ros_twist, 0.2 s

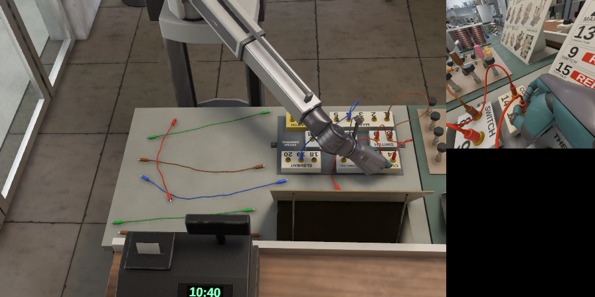R 536 666 29, -58 39 -72, 66 74 -13, 0, tips 23 38 105, 20 53 100, 7 32 70, -8 29 64, -17 31 56. Base. Camera 1724 432 1484, -63 -15 -76, -13 99 -9

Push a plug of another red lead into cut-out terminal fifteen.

twist: {linear: {x: 0.000, y: 0.000, z: 0.000}, angular: {x: 0.00, y: 0.00, z: 0.00}}
gripper: {position: 0.000}
thumb: {thumb_x: 0.005, thumb_y: -0.040, thumb_z: 0.021}
index: {index_x: -0.005, index_y: 0.033, index_z: 0.016}
middle: {middle_x: 0.000, middle_y: 0.000, middle_z: 0.000}
ring: {ring_x: 0.000, ring_y: 0.000, ring_z: 0.000}
little: {little_x: -0.005, little_y: 0.004, little_z: -0.010}
cmd_vel: {linear: {x: 0.000, y: 0.000}, angular: {z: 0.00}}
